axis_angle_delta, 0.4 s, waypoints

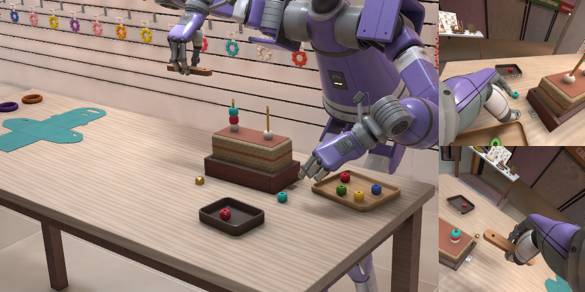R 540 -131 254, 0 0 -100, 100 0 0, 17, tips 14 31 124, 24 63 125, 6 63 125, -10 43 56. L 566 244 66, -10 -64 -76, -99 16 -1, 22, tips 15 -21 124, 15 -72 125, 7 -43 74, -10 -40 65. Base. Camera 1856 1077 736, -71 -60 -36, -63 77 -5

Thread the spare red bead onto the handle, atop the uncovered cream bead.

right position: 0.0 0.0 0.0; gripper: 0.3; thumb: 0.2 1.8 -0.6; index: -0.1 -0.9 -0.3; middle: 0.0 -0.9 -0.4; ring: 0.0 0.0 0.0
left position: -8.3 3.9 -0.4; rotation: 0.04 0.02 -1.00 16.9; gripper: 2.2; thumb: 0.0 0.0 0.0; index: 0.0 0.0 0.0; middle: 0.0 0.0 0.0; ring: 0.0 0.0 -0.1
base: 0.0 0.0 0.0
